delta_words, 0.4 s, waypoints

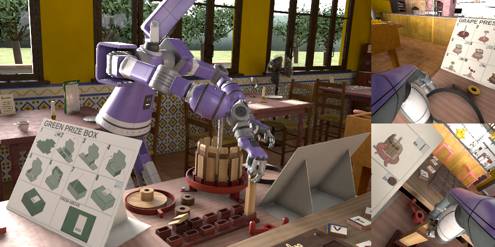R 242 452 1196, -11 99 -8, 58 0 -81, 2, tips 15 37 124, 24 54 126, 6 55 125, -10 36 61. L 377 482 1726, -5 82 -57, -100 0 9, 68, tips 15 -5 125, 24 -88 125, 6 -88 125, -10 -41 65. Base. Camera 616, 1 22 98, 100 -3 0

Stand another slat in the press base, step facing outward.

R up 59 away 3 tipaway 0 close 2t506540477i494478489m499481489r500500500 L open 1t500500500i500500500m500499500r500500500 B500500500
